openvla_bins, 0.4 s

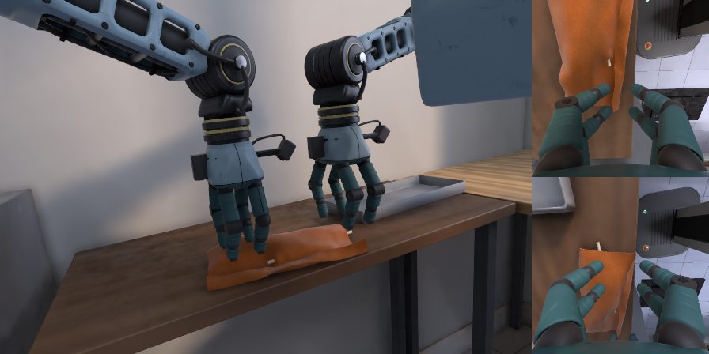R 123 54 473, 11 98 18, 39 13 -91, 47, tips 19 -30 132, 19 33 132, -19 32 132, -19 -30 131. L -33 86 405, 11 98 18, 37 13 -92, 25, tips 18 20 132, 19 -21 131, -19 -20 131, -19 20 131. Base. Camera 216, -11 -98 -18

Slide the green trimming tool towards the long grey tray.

132 127 136 128 127 128 55 128 133 127 128 122 128 128 121 128 128 133 128 128 128 128 128 128 128 57 128 128 128 128 128 128 128 128 128 128 128 128 128 128 128
